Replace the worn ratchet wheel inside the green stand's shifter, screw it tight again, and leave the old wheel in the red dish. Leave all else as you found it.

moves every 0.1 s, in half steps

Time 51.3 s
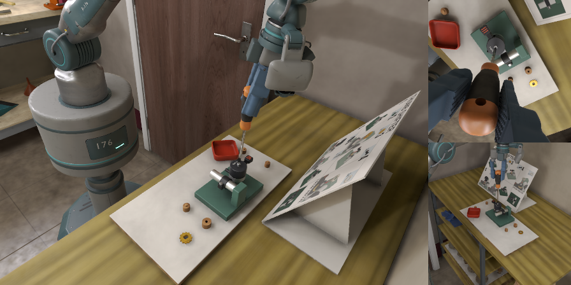C538 R520582378478597497496496400032e455517433

R496508500
R496508500500498500500
R498504502500484500500
R500502502500464500500
R504500504498432500500
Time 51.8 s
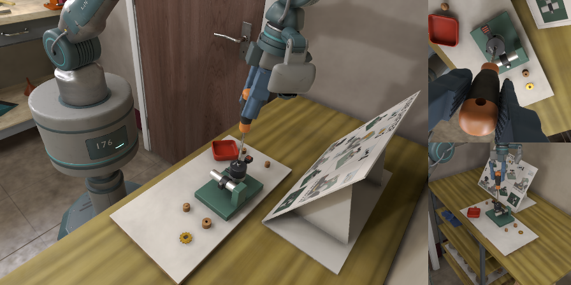C538 R520584378478597494508496400032e454516434

R507500507500402500500
R506500510500386500500
R506500511500382500500
R502500511500384500500
R501500510501384502500
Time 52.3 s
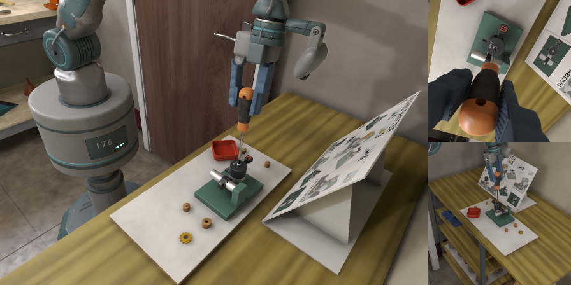C538 R522584381493597478587496452032e446506443

R499500510501384502500
R495500512501384502500
R491500511500384500500
R489500509500384500500
R489500507499386502500
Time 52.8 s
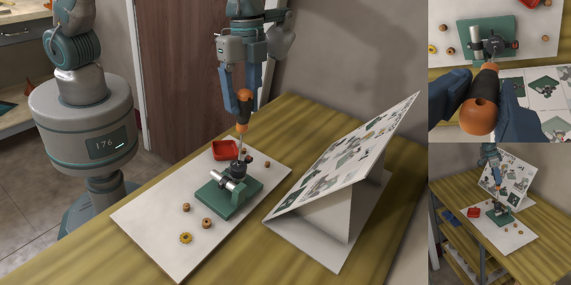C538 R521584384516597483585495552032e434498446

R490500505499388502500
R486500503499386501500
R484500501498384501500
R484500498498384501500
R487500496498384500500
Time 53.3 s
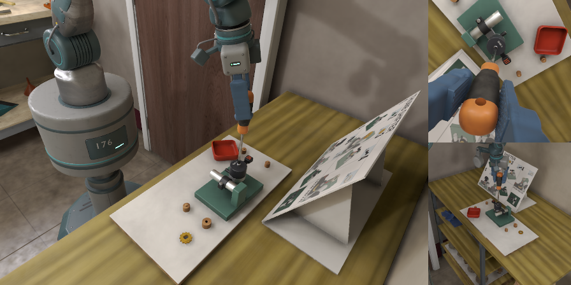C538 R518584384523597505498496600032e432499441

R488500494498382502500
R490500491498382501500
R492500489497382501500
R493500489497384500500
R495500488497384500500
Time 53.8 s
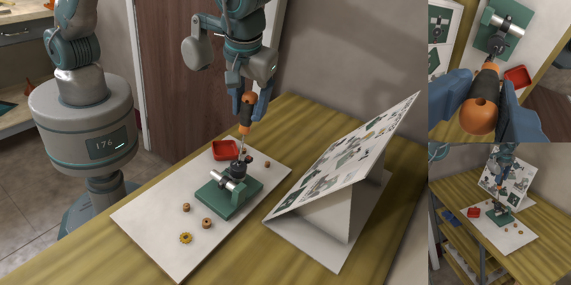C538 R516584382507597522412496546032e441508431

R499500489497386499500
R500500492496412501500
R500500496496442500500
R498500498498472500500
R498500498498490500500
